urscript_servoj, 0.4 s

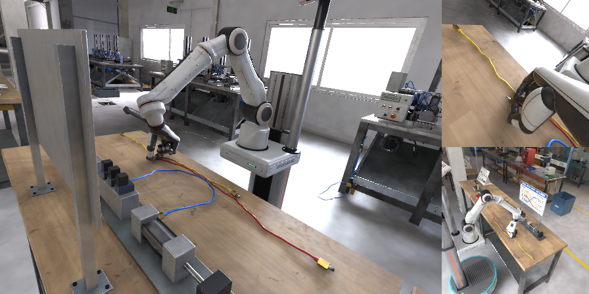R joints 9 29 104 -48 86 137, 511 -178 0, 14 -9 -99, -91 -40 -10, 0, tips 25 51 154, 26 82 156, 9 62 98, -14 58 87, -30 57 78. Torso joints 518. Base. Camera 1015 669 445, -69 -64 -35, -70 70 11
servoj([0.1554, 0.5083, 1.8120, -0.8415, 1.5094, 2.3993])
rq_move(255)
set_thumb([0.025, 0.051, 0.154])
set_index([0.026, 0.082, 0.156])
set_middle([0.009, 0.062, 0.098])
set_ring([-0.014, 0.058, 0.087])
set_little([-0.030, 0.057, 0.078])
set_torso([0.518])
set_base([0.000, 0.000, 0.0000])

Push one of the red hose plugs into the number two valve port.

servoj([0.1564, 0.5093, 1.8122, -0.8394, 1.5030, 2.3995])
set_thumb([0.025, 0.054, 0.153])
set_index([0.026, 0.080, 0.155])
set_middle([0.009, 0.062, 0.099])
set_base([0.000, 0.000, -0.0001])
